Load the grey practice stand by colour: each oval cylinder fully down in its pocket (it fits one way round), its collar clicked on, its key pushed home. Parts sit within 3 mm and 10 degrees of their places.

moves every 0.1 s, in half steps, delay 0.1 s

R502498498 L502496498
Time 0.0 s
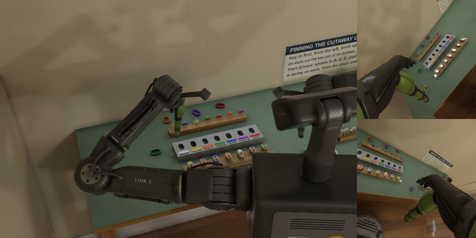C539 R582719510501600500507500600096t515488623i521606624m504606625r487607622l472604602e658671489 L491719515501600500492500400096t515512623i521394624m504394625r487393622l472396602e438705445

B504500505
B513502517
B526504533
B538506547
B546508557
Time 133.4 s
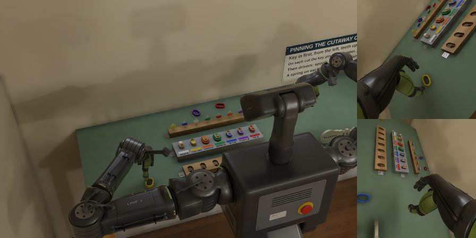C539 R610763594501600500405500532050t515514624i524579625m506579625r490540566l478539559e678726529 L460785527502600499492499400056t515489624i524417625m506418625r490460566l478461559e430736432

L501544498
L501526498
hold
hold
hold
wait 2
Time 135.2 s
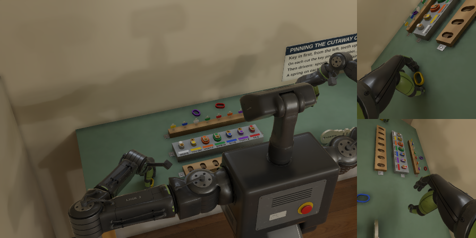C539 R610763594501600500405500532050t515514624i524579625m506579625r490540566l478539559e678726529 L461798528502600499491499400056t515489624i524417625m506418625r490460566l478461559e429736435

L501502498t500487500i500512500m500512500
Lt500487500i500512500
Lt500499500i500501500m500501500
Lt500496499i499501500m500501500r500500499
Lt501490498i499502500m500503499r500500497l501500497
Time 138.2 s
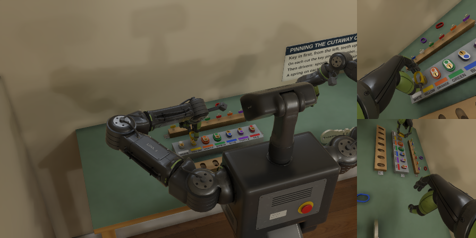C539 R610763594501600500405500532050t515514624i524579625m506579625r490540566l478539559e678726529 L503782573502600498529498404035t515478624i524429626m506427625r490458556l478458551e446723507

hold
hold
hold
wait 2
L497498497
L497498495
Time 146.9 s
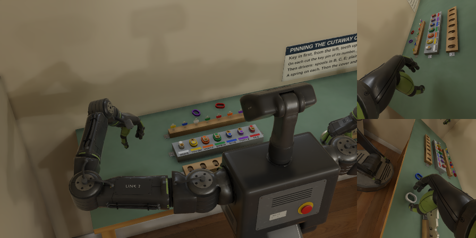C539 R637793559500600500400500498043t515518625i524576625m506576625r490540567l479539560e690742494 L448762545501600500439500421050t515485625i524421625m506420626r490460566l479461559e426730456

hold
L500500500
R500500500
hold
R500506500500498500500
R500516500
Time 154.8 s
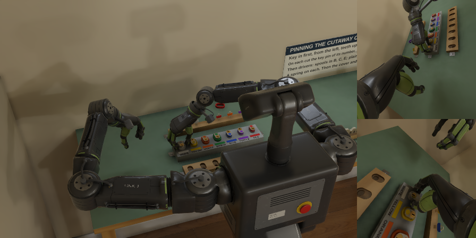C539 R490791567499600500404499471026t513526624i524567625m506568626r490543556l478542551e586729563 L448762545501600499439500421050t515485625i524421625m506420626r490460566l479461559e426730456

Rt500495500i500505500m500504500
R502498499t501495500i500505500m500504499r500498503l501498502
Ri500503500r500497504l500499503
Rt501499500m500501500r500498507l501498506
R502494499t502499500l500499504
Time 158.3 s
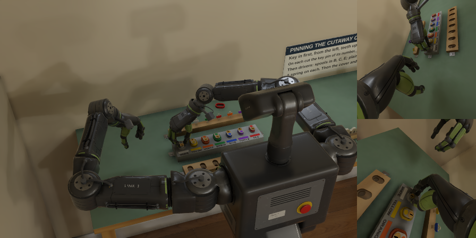C539 R489788567498600499405498470014t515532624i524562626m506561625r490540566l479539560e587729563 L448762545501600499439500421050t515485625i524421625m506420626r490460566l479461559e426730456

R504518501498500506500
R504524501498500506500
R504532499499500504500
R504538499499500504500t499501500
R506542500497498503500e506524502
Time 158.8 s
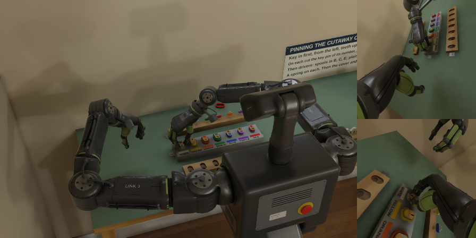C539 R489789567492600499405492471015t515531624i524562626m506561624r490540566l479539560e589732564 L449762545501600500439501421050t515485625i524421625m506420626r490460566l479461559e426730456

R504544501m500502502
hold
Rt500503500i500496499m500499500
Rt501511497i499492497m500495498r500500497l500500498
R502540501i499493498r500500498
R502520499t500503500i499499500m500498500r500500499l500500499
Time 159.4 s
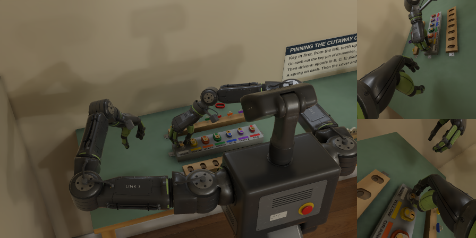C539 R490789567491600498405491470013t516533623i524561625m506561624r490540564l479539558e589732564 L449762545501600500439501421050t515485625i524421625m506420626r490460566l479461559e427730456

R504496499t500498501i500503501m500501501r500500502l500500502
R511464499500500492500t500496500i500505500m500504500l500500502
R524438497504502487500t500494500i500506500m500506500
R555440492506504487500t500487500i500514499m500514500e537434501
R587464489502504492500i500511500e571446507
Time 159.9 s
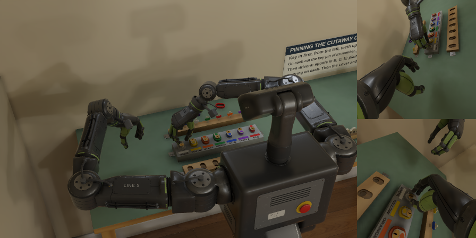C539 R493781567499600500404499471024t515528624i524567626m506566625r490540566l478539560e593722564 L448762546502600499439500421050t515485625i524421625m506420626r490460566l479461559e426730456

R605484490499506498500
R609496491498508499500
R609502491500506500500e603484498
R610502489500506500500e603486489
R610502487498506499500e603494483
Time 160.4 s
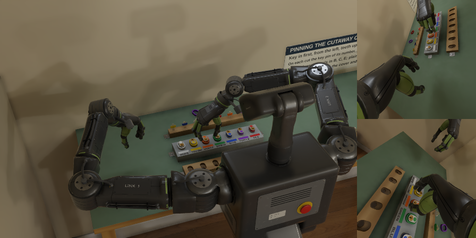C539 R522779565500600501403501477043t515518624i524576626m506576625r490540566l478539560e622715564 L448762546501600499439500421050t515485625i524421625m506420626r490460566l479461559e427730456

R610502489498506499500e604496475
R612502490501506498500e602502468
R612502490501506498500e604510460
R609502491500506500500e600516453
R609502491500506500500e601520443
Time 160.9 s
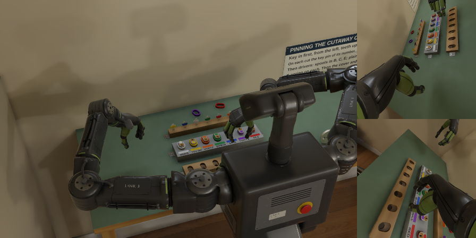C539 R551780563500600500401500483043t515518624i524576626m506576625r490540566l478539560e651717554 L448762545501600500439501421050t515485625i524421625m506420626r490460566l479461559e426730456

R612504490499506498500e597524435
R612502490499506498500e591528427
R610502489498508499500e585536419
R610504489498508499500e579540411
R611502492501506498500
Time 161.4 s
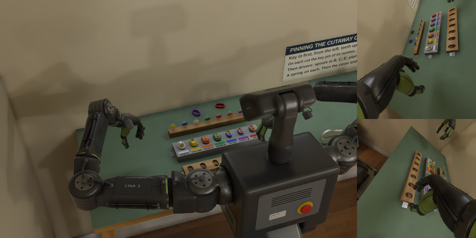C539 R581781560500600500401500490043t515518624i524576626m506576625r490540566l478539560e676726533 L448762546501600499439501421050t515485625i524421625m506420626r490460566l479461559e426730456

R609504491501506498500
R597506492498506499500
R584512492498506499500
R564524496
R540536498
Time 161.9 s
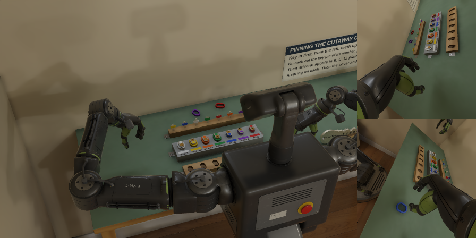C539 R607783558500600500400500496043t515518624i524576626m506576625r490540566l478539560e687736511 L448762545501600500439500421050t515485625i524421625m506420626r490460566l479461559e426730456

R523544501
R510544501501500498500
R504528499
hold
hold
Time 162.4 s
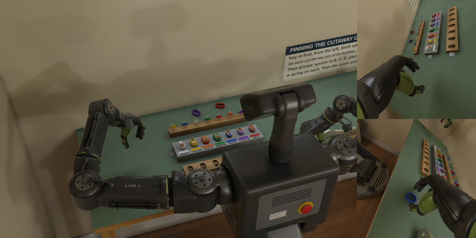C539 R612793558500600500400500495043t515518624i524576626m506576625r490540566l478539560e687737509 L448762545501600499439500421050t515485625i524421625m506420626r490460566l479461559e426730456

hold
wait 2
R498500501
R497500503
hold
R500498500
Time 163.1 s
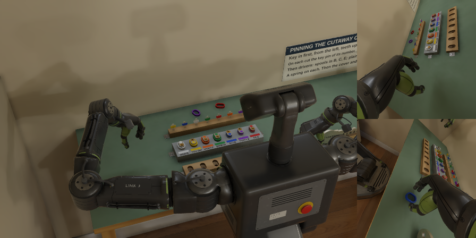C539 R611793559501600500400501495043t515518624i524576626m506576625r490540566l478539560e687736510 L448762545501600500439500421050t515485625i524421625m506420626r490460566l479461559e426730456

hold
R501500498500502500500
R500510500500504500500
R498522499500506500500
R498526499500506500500
R500526500500506500500
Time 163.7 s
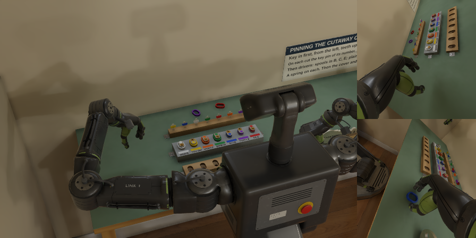C539 R611797559501600500400501499043t515518624i524576626m506576625r490540566l478539560e687736509 L448762545501600500439500421050t515485625i524421625m506420626r490460566l479461559e426730456

R500516500500504500500
hold
hold
Rt500506500i500494500m500495500
Rt500512500i500488500m500489500
Ri500488500m500489501
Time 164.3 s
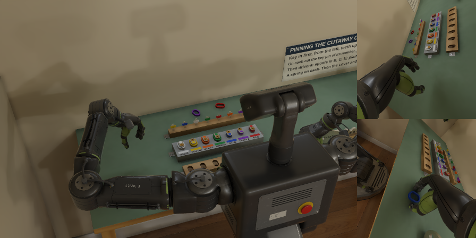C539 R611798559500600500400500501038t515521624i524574626m506574625r490540566l478539560e687736509 L448762545501600500439500421050t515485625i524421625m506420626r490460566l479461559e426730456

Rt500503500i500494499m500496500
Rt500502499r500500499l501500499
Rt500509498i499497499m500497498r500500497l501500497
Rt501513497i499495499m500495498
Rr500500497l501500497
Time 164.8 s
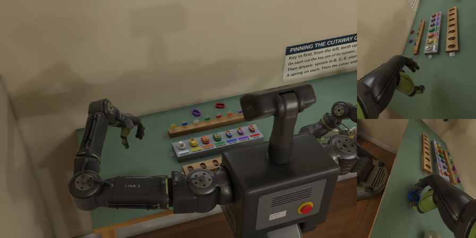C539 R611798559500600500400500501025t515527624i524568625m506568625r490540564l479539558e687736509 L448762545501600500439500421050t515485625i524421625m506420626r490460566l479461559e426730456

Rt501512497i499492498m499493498r500500497l501500497
hold
Rr500500497l500500498
R502498501m500493498r500500497l500500498
R498472501
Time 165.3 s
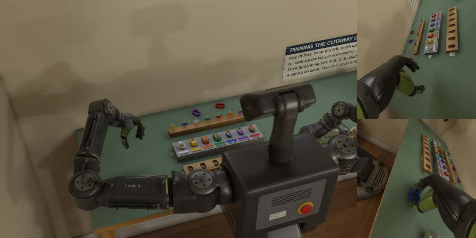C539 R611799559500600500400500501024t516528624i524567625m506568625r490540560l479539554e687736509 L448762545501600500439500421050t515485625i524421625m506420626r490460566l479461559e426730456

R486444506r500501498l500501498
R459438513500496500500
R433448522500490500500
R414462530500488500500t500513497r499501499l500501499e457460594
R402474533500488500500e447452601
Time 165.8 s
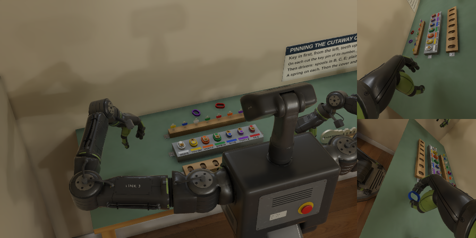C539 R600786562501600500400501496024t515528624i524567625m506567625r491541557l479540552e682731523 L448762545501600500439500421050t515485625i524421625m506420626r490460566l479461559e427730456

R400478535500488500500e432450601
R400480533500488500500i499494499r500502499l500501499
R401480531501488502500
R399480530501488502500
R401480531500488500500
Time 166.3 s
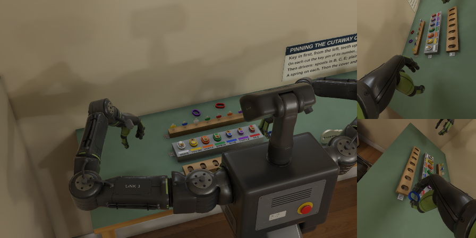C539 R570780572501600500401501484024t515528624i523567626m506567625r490543556l478542551e661721548 L448762546501600499439500421050t515485625i524421625m506420626r490460566l479461559e426731456

R400480533500488500500e404480563
R402480533501486502500e403482552
R405482530501486502500
R424492523502490501500
R445502517502492501500
